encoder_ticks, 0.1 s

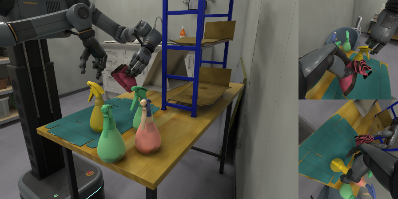R joints 47 37 -58 122 53 -90 -12, 459 -17 231, 20 -44 -88, 5 90 -43, 42, tips 17 6 123, 27 86 125, 6 43 75, -13 40 67. L joints 21 51 -23 104 97 -67 -2, 508 144 215, -43 -47 -77, -75 67 1, 5, tips 18 -28 124, 24 -50 125, 6 -48 125, -12 -45 120. Torso joints 728. Base. Camera 1148 -535 413, -58 75 -34, 79 61 -1
2588,2473,1386,3431,2648,1025,1913,42,17,6,123,27,86,125,6,43,75,-13,40,67,2284,2631,1790,3228,3156,1283,2028,5,18,-28,124,24,-50,125,6,-48,125,-12,-45,120,728,0,0,2048

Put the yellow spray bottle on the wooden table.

2541,2508,1473,3428,2731,1090,1863,42,17,7,123,27,86,125,6,44,74,-13,40,66,2285,2631,1789,3228,3155,1283,2029,0,18,-45,118,23,-38,120,6,-42,122,-12,-44,119,728,0,0,2048
